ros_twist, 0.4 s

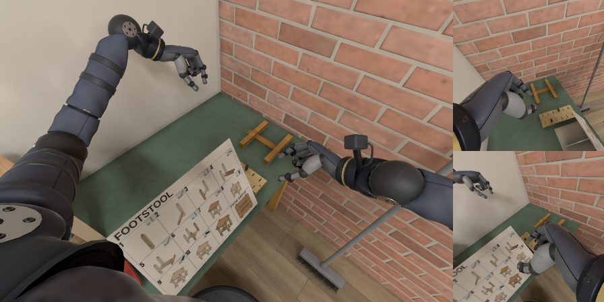R 450 12 338, -23 74 -64, 97 22 -9, 37, tips 15 11 124, 16 82 126, 6 43 74, -10 40 66, -21 39 60. L 608 312 398, -6 -48 -88, -95 30 -10, 11, tips 15 -28 125, 15 -65 126, 7 -43 74, -10 -40 66, -22 -39 59. Base. Head 22 51. Camera 121 29 770, 58 23 -78, 37 -93 0

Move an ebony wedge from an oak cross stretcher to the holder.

right_twist: {linear: {x: 0.000, y: 0.000, z: 0.000}, angular: {x: 0.00, y: 0.00, z: 0.00}}
right_gripper: {position: 0.037}
right_thumb: {thumb_x: 0.000, thumb_y: 0.000, thumb_z: 0.000}
right_index: {index_x: 0.000, index_y: 0.000, index_z: 0.000}
right_middle: {middle_x: 0.000, middle_y: 0.000, middle_z: 0.000}
right_ring: {ring_x: 0.000, ring_y: 0.000, ring_z: 0.000}
right_little: {little_x: 0.000, little_y: 0.000, little_z: 0.000}
left_twist: {linear: {x: 0.001, y: 0.001, z: 0.000}, angular: {x: 0.00, y: 0.00, z: 0.00}}
left_gripper: {position: 0.011}
left_thumb: {thumb_x: 0.000, thumb_y: 0.000, thumb_z: 0.000}
left_index: {index_x: 0.000, index_y: 0.000, index_z: 0.000}
left_middle: {middle_x: 0.000, middle_y: 0.000, middle_z: 0.000}
left_ring: {ring_x: 0.000, ring_y: 0.000, ring_z: 0.000}
left_little: {little_x: 0.000, little_y: 0.000, little_z: 0.000}
cmd_vel: {linear: {x: -0.281, y: 0.000}, angular: {z: -0.003}}
head: {pan: 0.00, tilt: 0.00}
